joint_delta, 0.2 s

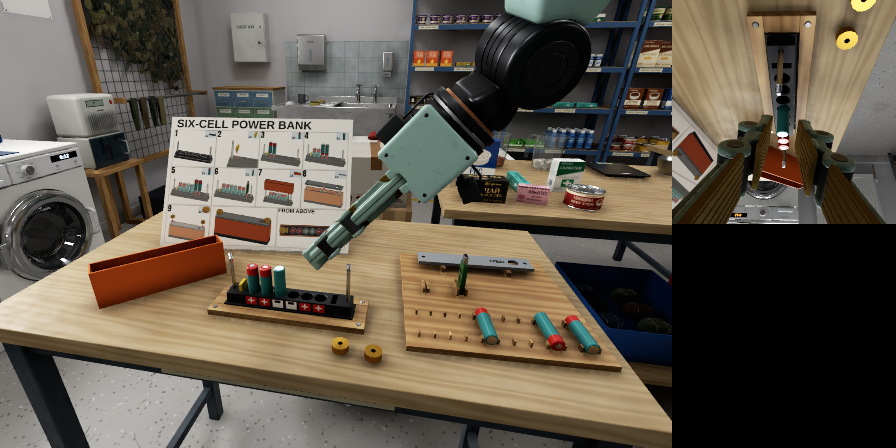R joints 55 48 115 -72 -33 -149, 654 -572 125, 66 -3 -75, 12 99 7, 29. Torso joints 223. Base. Camera 552 -119 363, 17 -90 -40, -98 -19 1

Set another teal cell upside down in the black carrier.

R488458513430581652500 B500500500
